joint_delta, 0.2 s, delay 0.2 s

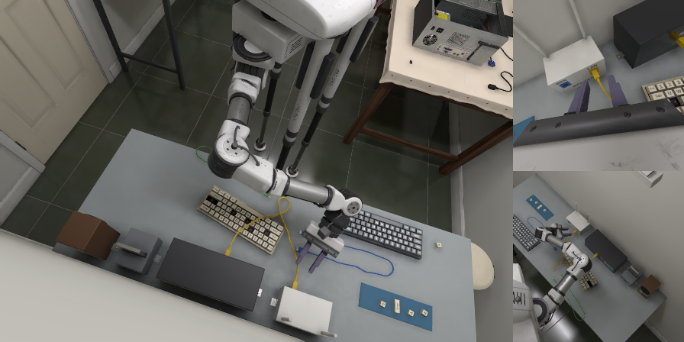R joints -26 99 -105 101 -131 100 119, 552 519 103, 80 12 -59, 15 -99 0, 34. Torso joints 622. Base. Camera 796 427 945, -39 -23 -89, -66 74 10

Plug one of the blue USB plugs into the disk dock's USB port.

R395527456400643587629500 T499 B500500500
